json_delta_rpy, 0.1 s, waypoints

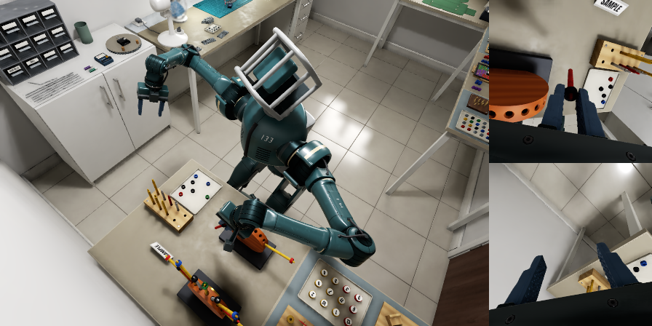R 374 -370 239, 34 0 -94, -88 34 -32, 67. L 405 200 213, 12 -39 -91, 27 -87 41, 17. Base. Camera 610 473 1036, -40 -42 -81, -78 62 7

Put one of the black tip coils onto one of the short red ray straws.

{"right": {"position": {"x": -0.2, "y": 0.9, "z": -1.0}, "rotation": {"roll": 0.1, "pitch": -0.8, "yaw": -0.4}}, "left": {"position": {"x": -14.3, "y": 69.1, "z": 14.1}, "rotation": {"roll": -8.6, "pitch": -2.4, "yaw": 0.1}, "grip": 0.11}, "base": {"forward": -0.2, "left": -0.1, "turn_left": 0.0}}
